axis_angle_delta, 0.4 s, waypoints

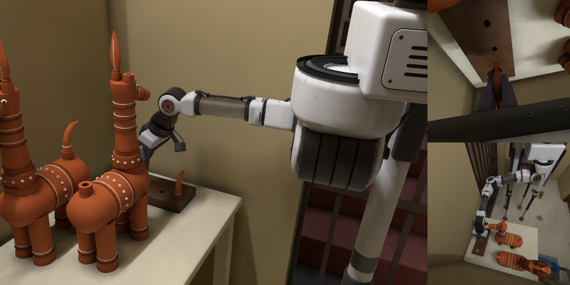R 697 -431 119, 43 -9 -90, 19 98 0, 11. Base. Camera 313 465 630, 18 -89 -42, -98 -22 5

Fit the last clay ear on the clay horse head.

position: -5.2 -0.6 12.9; rotation: 0.84 -0.17 0.51 0.1; gripper: 0.7
base: 0.0 0.0 0.0
